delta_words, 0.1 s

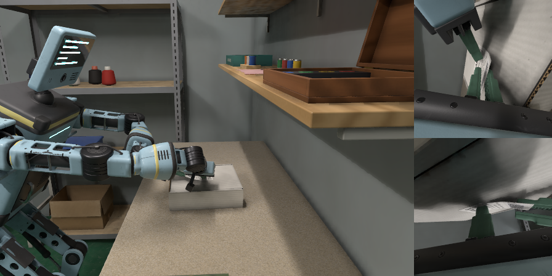R -20 471 1124, 14 62 78, -98 -1 18, 0. L -85 465 1135, 92 38 6, -38 93 -2, 9. Base. Camera 561, 0 27 96, 100 1 0

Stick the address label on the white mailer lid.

R left 1 down 5 away 1 tipaway 0 open 1 L left 1 up 1 tipaway 0 open 1 B500500500
